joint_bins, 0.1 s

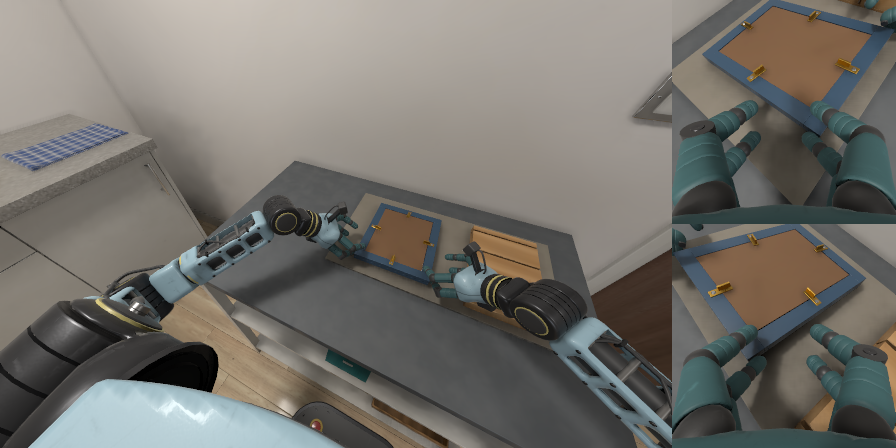R joints 37 47 -54 118 47 -50 95, 511 -60 52, 52 55 -65, 78 -61 11, 50, tips 19 -33 131, 19 33 131, -19 33 131, -19 -27 131. L joints 9 48 -17 119 62 -56 68, 509 171 53, 54 -54 -65, -77 -63 -11, 50, tips 19 33 131, 19 -33 131, -19 -33 131, -19 28 130. Torso joints 648. Base. Head 26 46. Camera 126 36 530, 62 30 -72, 44 -90 0

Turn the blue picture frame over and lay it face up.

133 129 132 134 133 120 131 115 128 128 128 128 128 128 128 128 128 128 127 128 133 131 132 133 132 121 133 113 128 128 128 128 128 128 128 128 128 128 129 128 128 128 128 128 128 128
